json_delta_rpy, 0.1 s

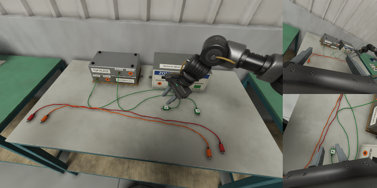R 538 -99 137, 0 42 -91, 88 43 20, 37. L 272 554 402, 88 -38 -29, -30 -91 29, 110. Base. Head 3 48. Camera 129 4 616, 67 3 -74, 5 -100 0

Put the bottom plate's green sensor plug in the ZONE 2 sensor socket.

{"right": {"position": {"x": 8.0, "y": -7.7, "z": -17.0}, "rotation": {"roll": -0.6, "pitch": 2.9, "yaw": -5.8}}}
